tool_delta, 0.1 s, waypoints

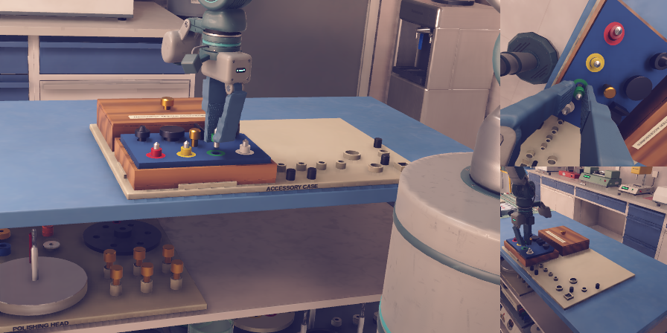R -30 371 1218, 0 100 0, -58 0 82, 16. Base. Camera 455, 3 33 94, 100 -8 0

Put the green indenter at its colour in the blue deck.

R500501504500500499494 B500501500
